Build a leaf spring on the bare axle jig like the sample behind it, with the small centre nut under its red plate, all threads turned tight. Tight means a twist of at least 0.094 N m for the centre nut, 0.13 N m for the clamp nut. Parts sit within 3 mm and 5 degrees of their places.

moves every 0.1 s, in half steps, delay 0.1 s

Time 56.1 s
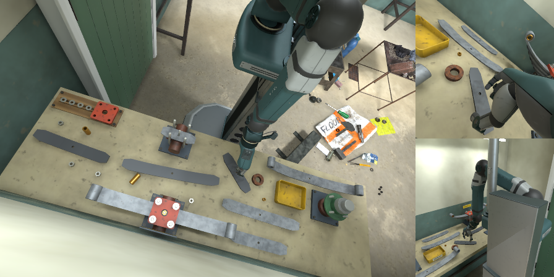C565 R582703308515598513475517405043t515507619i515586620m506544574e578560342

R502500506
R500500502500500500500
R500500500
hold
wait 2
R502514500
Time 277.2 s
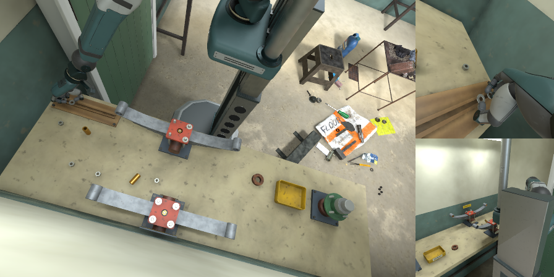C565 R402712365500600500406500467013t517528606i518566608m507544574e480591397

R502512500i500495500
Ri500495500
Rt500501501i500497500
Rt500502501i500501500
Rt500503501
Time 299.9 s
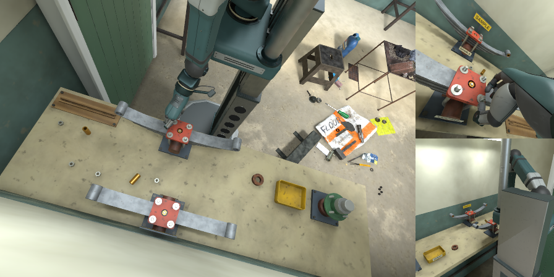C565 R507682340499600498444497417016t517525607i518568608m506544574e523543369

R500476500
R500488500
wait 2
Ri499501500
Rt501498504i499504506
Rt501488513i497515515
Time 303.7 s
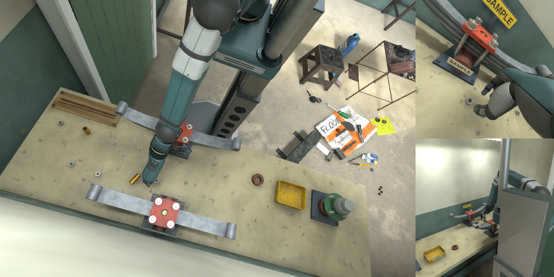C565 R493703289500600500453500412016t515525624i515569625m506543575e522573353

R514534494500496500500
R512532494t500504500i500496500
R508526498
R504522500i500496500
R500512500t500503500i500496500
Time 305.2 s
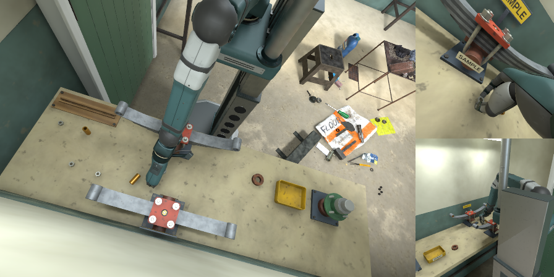C565 R496710288500600500455500411005t515531624i516560625m506544571e523579351

R516404526m500500497
R523390538
R527382544500498500500m500500497
R531386549
R543412565
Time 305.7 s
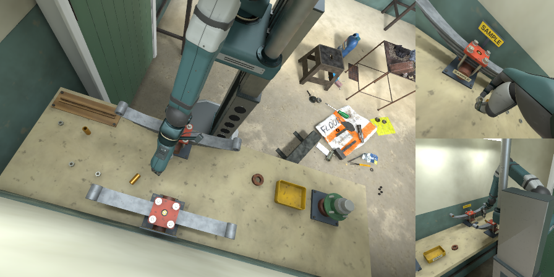C565 R501684296500600499455499410005t515532624i516560625m507544567e527555358

R554442585502498500500m500501498
R562470597502496500500
R560486595
R547494575
R531496547
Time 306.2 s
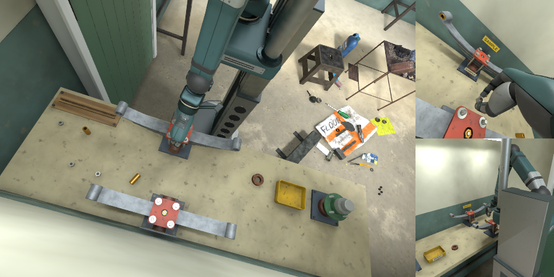C565 R514672318500600499457499410006t515532624i516560625m507545564e534537369

R516498522502498500500
R506500508
hold
hold
hold
hold
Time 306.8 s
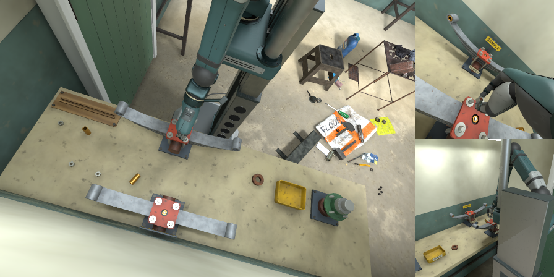C565 R517672323500600500458500409006t515532624i516560625m507545564e535534371

hold
R506508498500498500500
R512516496500496500500
R510518496502496500500
R506516498
R504514500500498500500
R502512500
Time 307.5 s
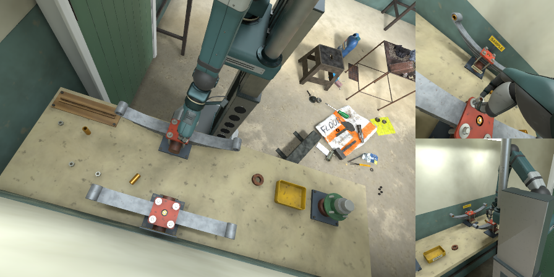C565 R519676322500600501460501408006t515532624i516560625m507545564e535537368

R500512500
R500512500
R500508500
hold
hold
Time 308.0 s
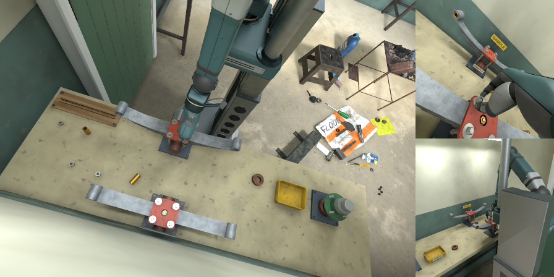C565 R519678322500600501461501408005t515532624i516560625m507545564e535539366

Rt500503499i500497499
Rt500499500i500499500
Rt500498500i500502500
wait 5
R500502500
R498508500498502500500
R492510504498504498500
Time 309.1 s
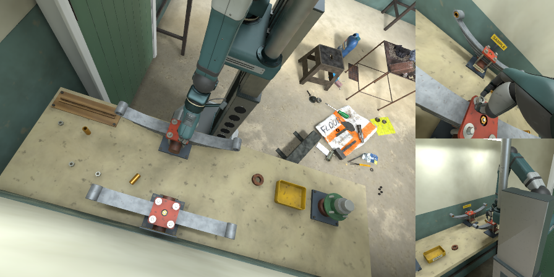C565 R519679322500600501461501408009t515530624i516562625m507545564e534540366

R480506508498508498500i500501500m500500501
R476500504500506500500
R480498490m500500502
R502500478500496500500m500498504
R532500473500490500500t500499500i499501500m500500503
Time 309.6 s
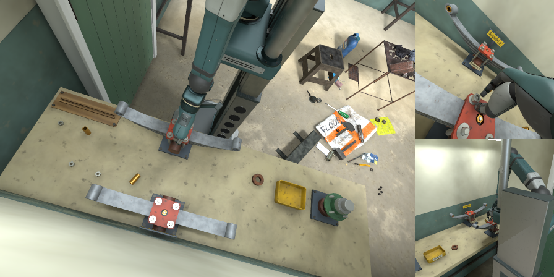C565 R515680321500600500457500410009t515530624i516563625m507545566e532541366

R546500489500488500500m500500502
R540500517t508504500m500500502
R513500536498502500500t507507500
R475500538498510500500t502503500m500500502
R454500515500512500500t499500500m500500502
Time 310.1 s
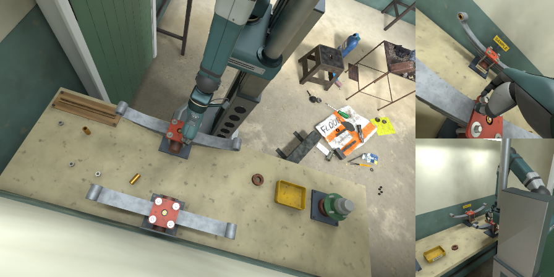C565 R522680323500600499461499408011t517529624i515567626m507543570e535541365

R460500485m500500502
R489498464500500500500i501495499m499500502
R527500464500490500500i500499500m499500502
R544500487500488500500m500500502
R538500517t507506500
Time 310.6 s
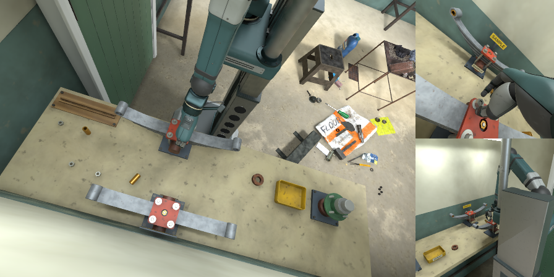C565 R519680319500600500461500408016t510523625i515564625m506543573e534541365

R511500536500502500500t505507499
R475500538500510500500t501502500
R456500515500512500500
R460500485
R487500464500498500500i500495499
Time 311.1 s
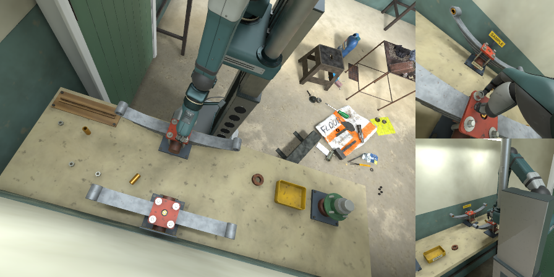C565 R517680324500600500457500410011t516529624i515566626m507543574e533541366

R525500462500490500500i500499500
R544500485500488500500
R540498517
R511500536500502500500t505508499
R473500538500510500500t501503500
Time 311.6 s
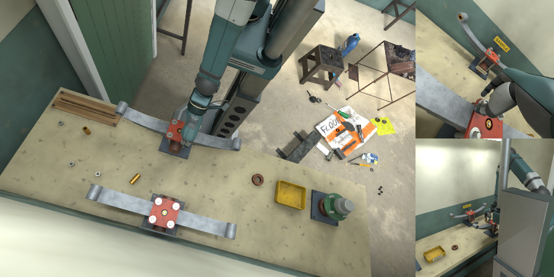C565 R523680322500600500462500407011t515528625i515565626m507543574e536541364

R456500515500512500500t500501500
R462500485t499499500i500495499
R489500464500500500500
R525500464500490500500
R544500487500488500500
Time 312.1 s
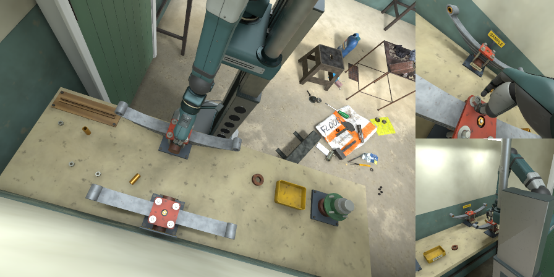C565 R517680320500600500458500409012t511527625i515564625m507543574e533541365

R540498517t507505500
R511500536498502500500t506507499
R473500538500510500500t502502499
R460500527500512500500
R474502516t499499500
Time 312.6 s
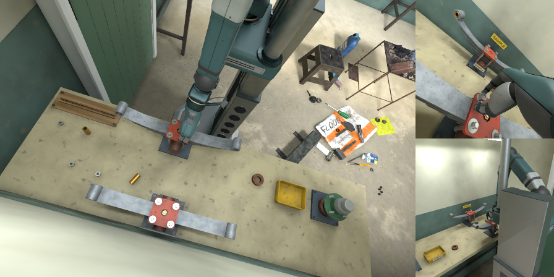C565 R519680325500600500458500409012t516530624i515569626m507543574e534540365

R492500508i500494499
Ri500498499
Ri500500499
Ri500501500
hold
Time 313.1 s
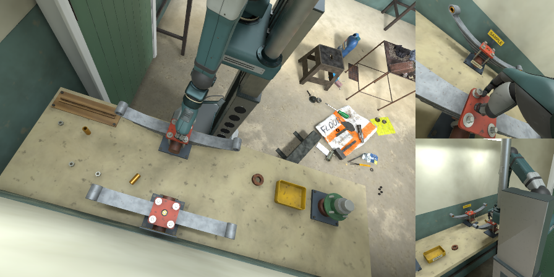C565 R517680326500600500457500410010t515529624i515564625m507543574e532540366

R500500500
hold
R498500500
hold
hold
R492500480
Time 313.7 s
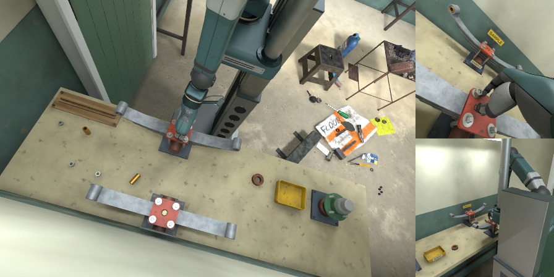C565 R517680326500600500457500410011t515529624i515565625m507543574e532540366

R487500460
R511500458500494500500
R539500471500488500500
R546498503500490500500t503503500
R530498527t507507499
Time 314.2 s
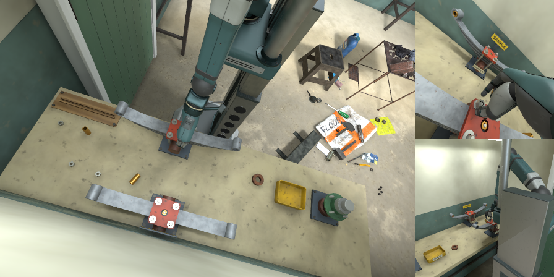C565 R520680319500600500461500408016t511523625i515565625m507543574e534541365

R493500538500506500500
R461500531500512500500t501501500
R456502501500510500500
R472502473t499499500i500494499
R507500462500494500500t499500500i500498500
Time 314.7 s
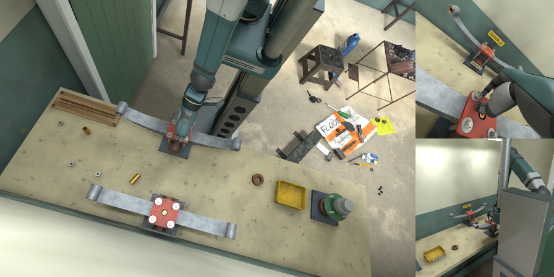C565 R516680323500600500457500410010t516529624i515566625m507543574e532541366

R537498471500488500500
R544498503500490500500
R531498529t507507500
R493500538500506500500
R461500529500512500500t501501500
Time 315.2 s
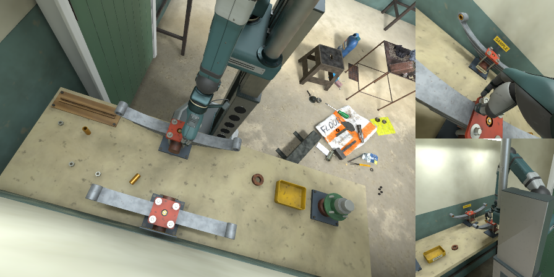C565 R522680323500600500462500408010t515529625i515565626m507543574e536541365

R454502501500510500500
R470502473i500494499
R507500462500494500500i500498500
R539498471500488500500t499500500
R546498503500490500500
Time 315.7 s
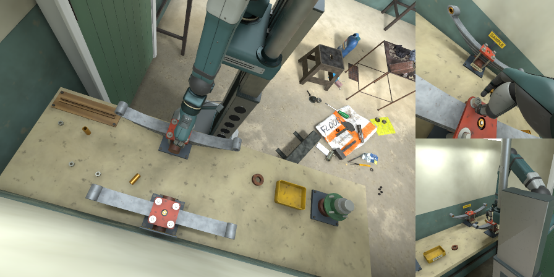C565 R517680320500600500460500409014t510525625i515564626m507543574e533541365

R530498527t507507499
R493500538500506500500
R461500531500514500500t501501500
R454502501i500498499
R470502473i500495498
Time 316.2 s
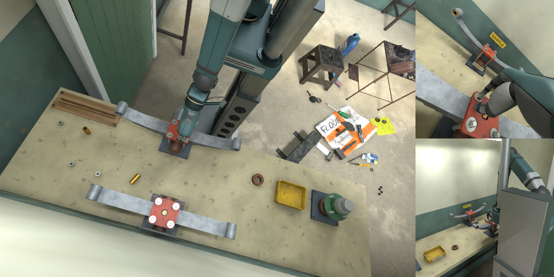C565 R518680325500600500457500410011t516529624i515568626m507543574e533540366

R507500462500494500500i500498499
R539500471500488500500
R546498503i500501500
R529498529t507507499
R493500538500506500500
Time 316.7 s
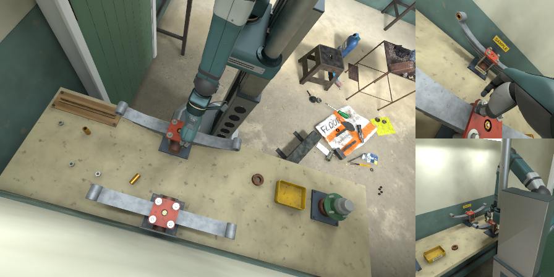C565 R522680321500600500462500408012t514527625i515564625m507543574e535541364

R461500529500512500500t501501500
R456502501500510500500t499500500i499497500
R472500473
R507500460500494500500
R539500471500488500500
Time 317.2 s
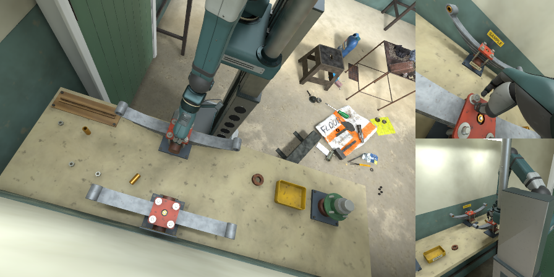C565 R515680321500600500457500410011t514529624i515565626m507543574e532541366

R544500503500490500500
R529498529t508507500
R493500538500506500500
R463500533500512500500t501501500
R464502523500510500500
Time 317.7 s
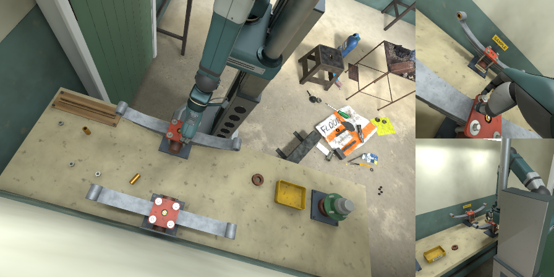C565 R520680324500600500460500408012t516530625i515569626m507543574e535540365

hold
R496500504500502500500
Ri500499500
R496500496t499500500
R490498478
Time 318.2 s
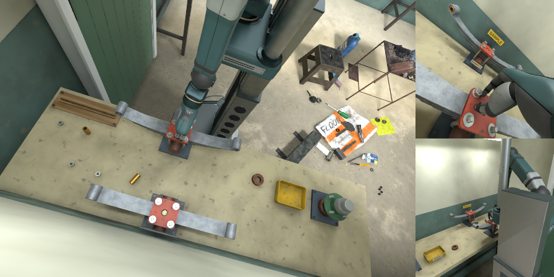C565 R517680326500600500456500410010t516529625i515564626m507543574e532540366

R489498460500498500500
R513500460500492500500
R540500473500488500500
R544498503500490500500
R530498527t508506499
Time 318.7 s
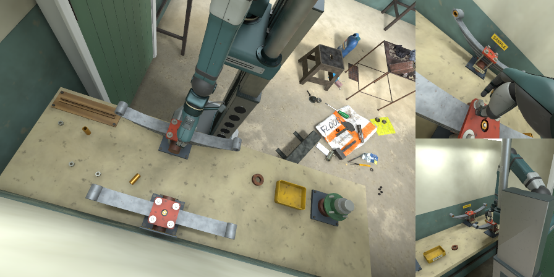C565 R520680320500600500462500408015t510524625i515564626m507543574e534541365

R493500538500506500500t504505499
R461500531500514500500t501501500
R454502501i500498499
R472502473500504500500t499499500i500495498
R509500462500494500500i500498499
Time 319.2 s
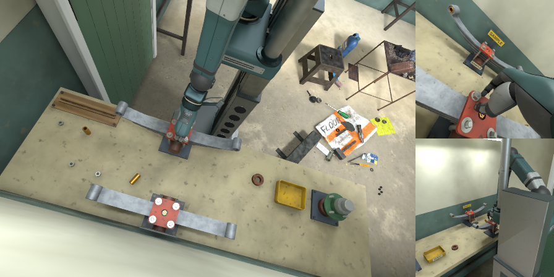C565 R516680323500600500457500410010t516529625i515565625m507543574e532541366

R539500471500488500500
R544498503500490500500i500501501
R529498529t507507500
R493500538500506500500
R461500529500512500500t501502500
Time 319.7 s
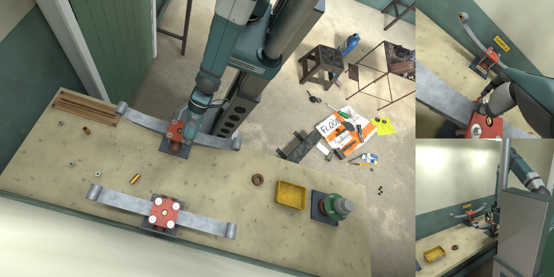C565 R522680323500600500462500407011t515529625i515565626m507543574e536541365

R452502495500510500500t499500500
R467500463i500494499
R505500454500494500500i500498499
R539500469500488500500
R548498511
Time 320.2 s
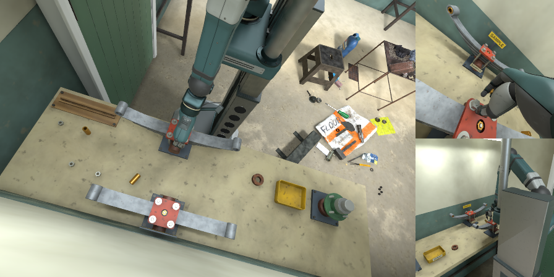C565 R517680319500600500460500408014t506524625i515564625m507543574e533542365

R539498545t514508499
R499500554500506500500t509508498
R463500535500512500500t502502499
R446502489t499499501
R455502451t498499501i500490499
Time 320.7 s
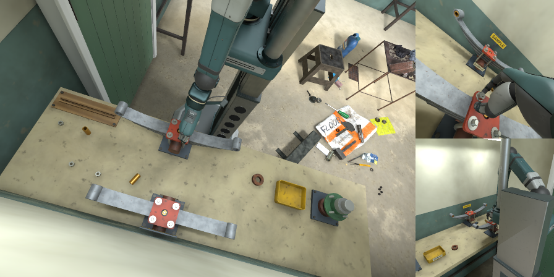C565 R519680325500600500458500409012t517530624i515571626m507543574e534540366

R497500442500496500500
R537500465500490500500i500499500
R552498519500490500500
R547500563t515507501
R509498564498506500500t518509500
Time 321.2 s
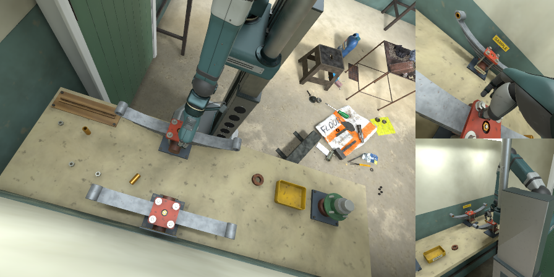C565 R521680321500600500463500407013t508526625i515564625m507543574e535541364

R467500543500514500500t505502500
R450502509502512498500t500499500
R458502487i497489498
R488500478500500500500t498499500i499489498
R516500480500494500500i500496499
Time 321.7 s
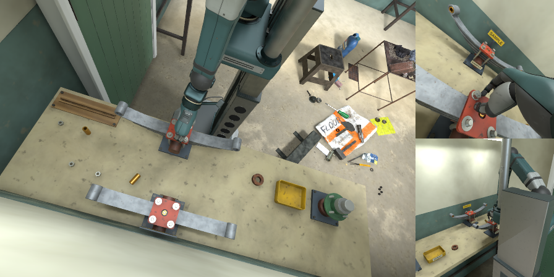C565 R516680324500600500457500410010t516529624i515565625m507543574e532540366

R518500488i500501500
hold
hold
hold
hold
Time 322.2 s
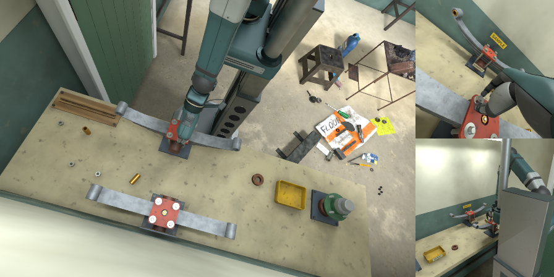C565 R519680322500600500459500409010t515529624i515564625m507543574e534541365

hold
R488500506500502500500
R476500508500506500500
R470500493500506500500
R474500474
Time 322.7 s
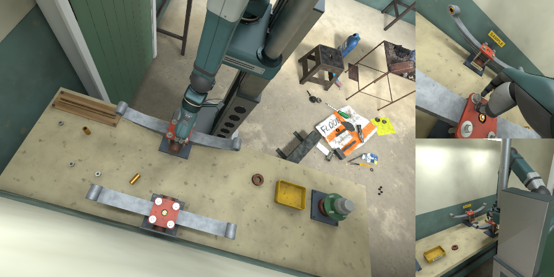C565 R516680323500600500457500410010t515529624i515564625m507543574e533541366

R503500464500496500500
R535500469500488500500
R558500513500488500500
R561500557t512500501
R529502571500504498500t515496503
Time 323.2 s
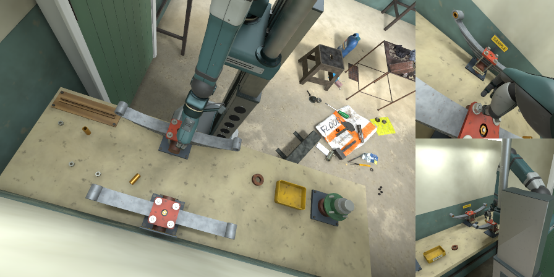C565 R520679319500600500462500407003t499536620i515564625m507543574e535541364

R485510548500510500500t515492503
R450508487502510500500t504497501
R449504443502504498500t500499500i499488498
R489498442500496500500
R535498469498490500500t499505499i500498500
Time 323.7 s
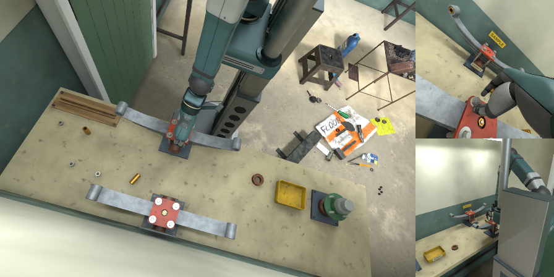C565 R516680319500600501459501409018t513521625i515564625m507543574e533541365

R544498521498494500500t505512499i500501500
R529498565498502500500t513516499
R489500568500510500500
R459500537500514500500t501501500
R456502505t499498501i500489499
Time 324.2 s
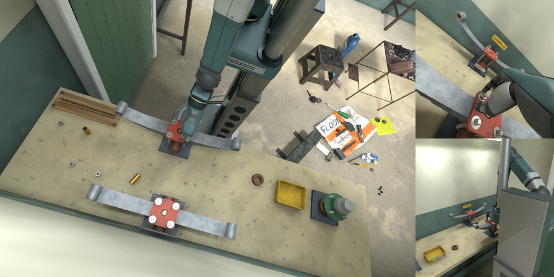C565 R521680326500600499459499409013t517532624i516577627m507543574e535540366

R476500478502502500500i500486498
R503500470500496500500t499498500i500495499
R520500480500494500500i499500500
R516500492
R506498498500498500500
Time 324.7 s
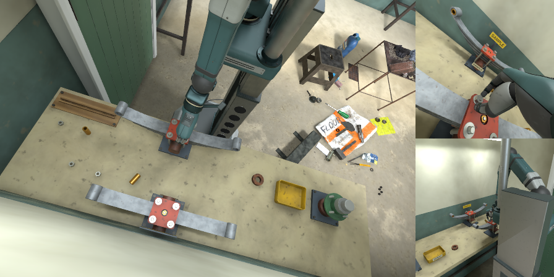C565 R518680322500600500459500409010t515529624i515563625m507543574e533541365

R502500500i500501500
hold
hold
hold
R500484500
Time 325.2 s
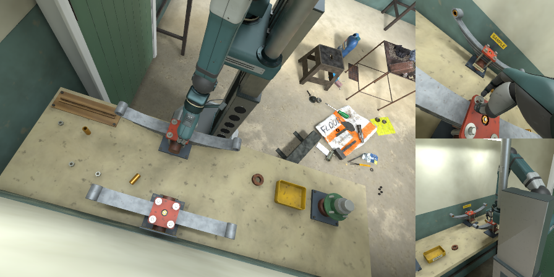C565 R519680322500600500459500409010t515529624i515564625m507543574e534541365

R494470498t500496500i500504500
R468458491500506500500
R436456481500512500500
R403466470500518500500
R389486466500520500500i500501500
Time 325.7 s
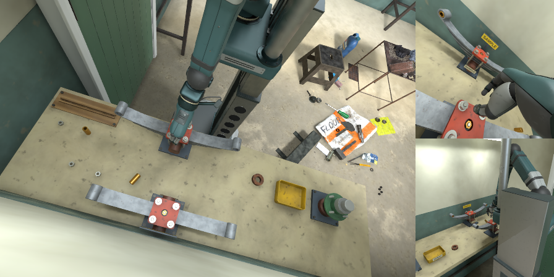C565 R510672319500600500454500411016t515525624i515568625m507543574e533536370

R391524468500518500500
R406562474500514500500
R422584479500510502500
R438586483500508502500
R458566491
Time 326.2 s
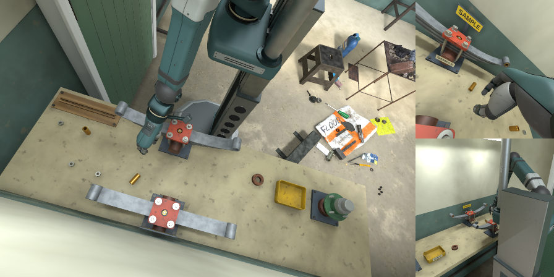C565 R486683312501600501443501418016t515525624i515569625m507543574e521547367

R474542496498504502500
R488520498
R496508500
hold
hold
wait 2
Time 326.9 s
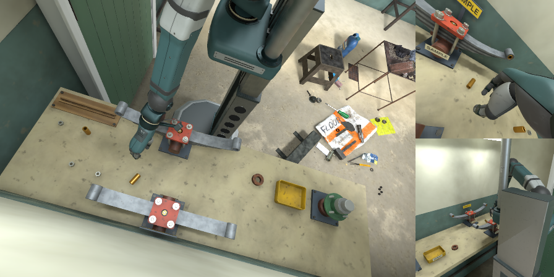C565 R481691310500600500441500419016t515525624i515569625m507543574e516557364

B504500500
B516500500
B532500500
B546500500
B552500500
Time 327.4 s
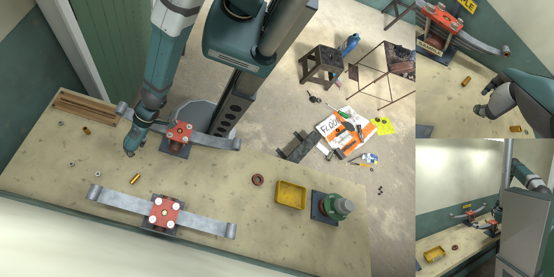C565 R474691312500600500441500419016t515525624i515569625m507543574e510557365

B550500500
B540500500
B525500500
hold
hold
